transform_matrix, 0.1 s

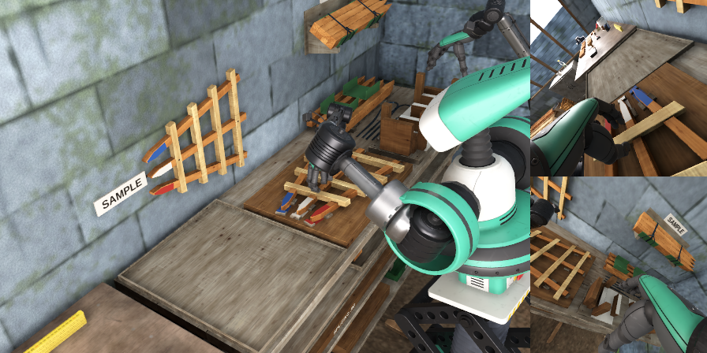R 358 -398 345, 0 0 -100, 100 0 0, 96, tips 15 -12 123, 21 106 124, 4 106 125, -13 107 122, -28 104 102. L 509 29 85, -1 0 -100, 19 -98 0, 31, tips 15 -23 125, 24 -70 126, 6 -70 125, -10 -41 65, -22 -40 58. Base. Camera -322 1020 959, 62 -57 -54, -71 -70 -6
right matrix: 0.000 1.000 0.001 0.358 1.000 0.000 0.002 -0.398 0.002 0.001 -1.000 0.345; gripper: 0.096; thumb: 0.015 -0.012 0.123; index: 0.021 0.106 0.124; middle: 0.004 0.106 0.125; ring: -0.013 0.107 0.122; little: -0.028 0.104 0.102
left matrix: 0.981 0.194 -0.015 0.509 0.194 -0.981 0.002 0.029 -0.014 -0.004 -1.000 0.085; gripper: 0.031; thumb: 0.015 -0.023 0.125; index: 0.024 -0.070 0.126; middle: 0.006 -0.070 0.125; ring: -0.010 -0.041 0.065; little: -0.022 -0.040 0.058
base: 0.000 0.000 0.000

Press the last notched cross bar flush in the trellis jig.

right matrix: 0.001 1.000 0.001 0.358 1.000 -0.001 0.001 -0.399 0.001 0.001 -1.000 0.345
left matrix: 0.984 0.177 -0.031 0.492 0.177 -0.984 -0.003 0.027 -0.031 -0.003 -1.000 0.085; thumb: 0.015 -0.024 0.125; index: 0.024 -0.069 0.126; middle: 0.006 -0.069 0.125; ring: -0.010 -0.040 0.066; little: -0.021 -0.040 0.058
